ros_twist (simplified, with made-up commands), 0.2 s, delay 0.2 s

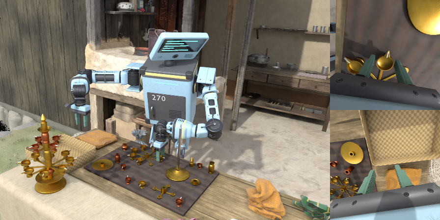R 429 -440 237, 0 0 -100, -20 -98 0, 50. L 336 39 46, 0 0 -100, 98 -19 0, 50. Base. Camera 1765 412 900, -91 -23 -34, -26 96 5

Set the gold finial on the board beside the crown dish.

right_twist: {linear: {x: 0.000, y: 0.000, z: 0.000}, angular: {x: 0.00, y: 0.00, z: 0.00}}
right_gripper: {position: 0.050}
left_twist: {linear: {x: -0.004, y: 0.044, z: 0.090}, angular: {x: 0.00, y: 0.00, z: 0.00}}
left_gripper: {position: 0.050}
cmd_vel: {linear: {x: 0.000, y: 0.000}, angular: {z: 0.00}}
